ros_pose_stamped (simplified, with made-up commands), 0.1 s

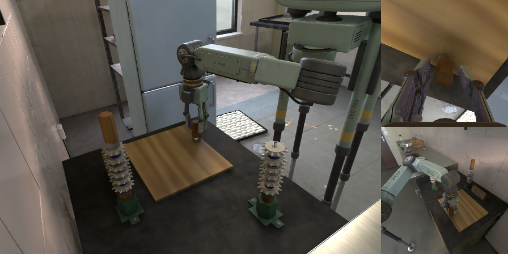R 580 -216 81, 0 0 -100, 21 -98 0, 48. Base. Camera 1101 343 525, -57 -64 -51, -73 69 -5
pose: {position: {x: 0.5800, y: -0.2164, z: 0.0806}, orientation: {x: -0.995, y: -0.104, z: 0.001, w: 0.000}}
gripper: {position: 0.0477}
base: {forward: 0.0000, left: 0.0000, turn_left: 0.000}

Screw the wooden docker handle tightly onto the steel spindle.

pose: {position: {x: 0.5800, y: -0.2165, z: 0.0686}, orientation: {x: -0.995, y: -0.104, z: 0.000, w: -0.001}}
gripper: {position: 0.0178}
